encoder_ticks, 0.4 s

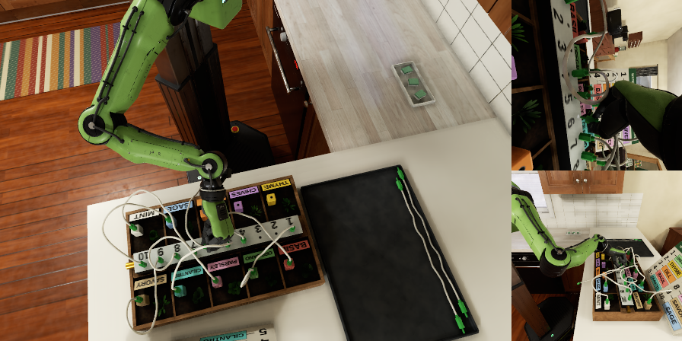R joints -17 61 111 -77 32, 392 -559 1060, -19 -68 -71, 95 -31 4, 2, tips 17 34 124, 16 56 125, 6 45 63, -10 43 56. Torso joints 873. Base. Camera 621 -653 1934, -24 36 -90, 86 52 -2
1859,2746,3306,1176,2411,2,17,34,124,16,56,125,6,45,63,-10,43,56,873,0,0,2048

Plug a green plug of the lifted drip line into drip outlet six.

1863,2739,3293,1187,2404,0,17,51,118,19,38,117,6,45,63,-10,42,56,873,0,0,2048
